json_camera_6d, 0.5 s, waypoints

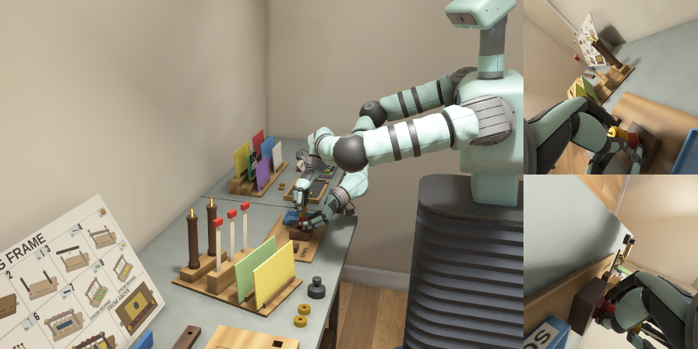R 126 146 1522, -88 41 23, -10 33 -94, 19, tips 13 22 104, 17 53 106, 2 54 107. L 117 96 1508, 0 94 33, 53 -28 80, 19, tips 14 -22 106, 17 -53 106, 3 -54 106. Base. Camera 695, 0 -94 -33
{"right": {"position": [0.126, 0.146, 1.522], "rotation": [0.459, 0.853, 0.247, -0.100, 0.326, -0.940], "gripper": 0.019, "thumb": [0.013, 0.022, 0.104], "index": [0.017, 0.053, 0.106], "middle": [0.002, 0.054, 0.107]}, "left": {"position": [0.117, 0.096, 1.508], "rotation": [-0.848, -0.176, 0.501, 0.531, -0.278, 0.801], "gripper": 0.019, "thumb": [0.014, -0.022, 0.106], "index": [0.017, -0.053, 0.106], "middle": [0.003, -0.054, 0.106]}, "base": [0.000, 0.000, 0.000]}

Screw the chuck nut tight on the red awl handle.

{"right": {"position": [0.125, 0.150, 1.524], "rotation": [0.465, 0.849, 0.252, -0.098, 0.332, -0.938], "gripper": 0.004, "thumb": [0.014, 0.050, 0.094], "index": [0.017, 0.042, 0.102], "middle": [0.003, 0.039, 0.101]}, "left": {"position": [0.117, 0.096, 1.509], "rotation": [-0.946, 0.110, -0.306, -0.325, -0.311, 0.893], "gripper": 0.037, "thumb": [0.014, -0.015, 0.105], "index": [0.017, -0.065, 0.105], "middle": [0.003, -0.064, 0.105]}, "base": [0.000, 0.000, 0.000]}
